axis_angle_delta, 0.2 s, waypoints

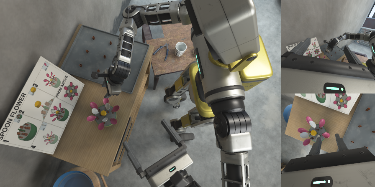R 481 -25 221, 44 6 -89, 14 -99 0, 46. L 332 234 578, 43 -89 -16, -90 -40 -19, 110. Base. Camera 356 283 1113, -4 -29 -96, -99 12 0

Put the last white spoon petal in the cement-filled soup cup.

right position: -2.8 -3.2 0.6; rotation: -0.03 0.14 0.99 9.4
left rotation: 0.65 0.26 0.71 0.1
base: 0.0 0.0 0.0
